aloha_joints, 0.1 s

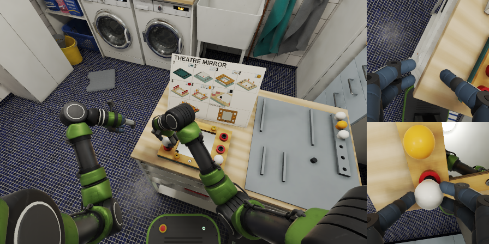R joints -34 9 111 19 -85 154, 454 75 96, 0 0 -100, -43 -90 0, 29, tips 0 -23 145, 12 23 146, -12 23 146. L joints 21 5 115 59 -109 94, 509 250 111, 28 -19 -94, 5 -98 21, 32, tips 0 25 146, 12 -24 147, -12 -24 146. Torso joints 640. Base. Head 0 57. Camera 103 1 792, 54 0 -84, 0 -100 0
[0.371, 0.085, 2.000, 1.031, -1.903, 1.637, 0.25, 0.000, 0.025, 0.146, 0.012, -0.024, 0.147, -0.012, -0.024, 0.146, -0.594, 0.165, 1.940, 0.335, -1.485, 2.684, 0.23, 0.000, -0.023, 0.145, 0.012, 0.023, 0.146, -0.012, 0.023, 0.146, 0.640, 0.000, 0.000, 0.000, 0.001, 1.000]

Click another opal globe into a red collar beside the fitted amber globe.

[0.371, 0.085, 2.001, 1.031, -1.903, 1.637, 0.25, 0.000, 0.025, 0.146, 0.012, -0.024, 0.147, -0.012, -0.024, 0.146, -0.594, 0.162, 1.937, 0.336, -1.479, 2.681, 0.11, 0.000, -0.013, 0.142, 0.012, 0.014, 0.143, -0.012, 0.013, 0.143, 0.640, 0.000, 0.000, 0.000, 0.000, 1.000]
